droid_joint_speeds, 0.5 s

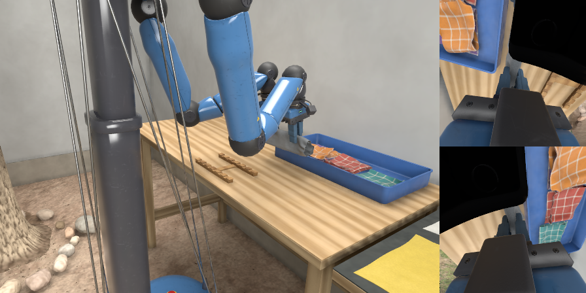R joints -21 13 111 -2 -112 -71, 497 -63 137, 19 3 -98, 98 2 19, 15. L joints -23 13 110 -3 -113 -68, 496 54 138, 18 -3 -98, -98 -2 -18, 15. Torso joints 695. Base. Camera -333 -836 478, 52 79 -32, 84 -54 1

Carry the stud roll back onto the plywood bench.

[-0.05, -0.05, 0.06, -0.01, 0.00, 0.04, 0.92, 0.00, -0.07, 0.08, 0.00, -0.01, 0.00, 0.91, 0.000, 0.000, 0.000, 0.000]
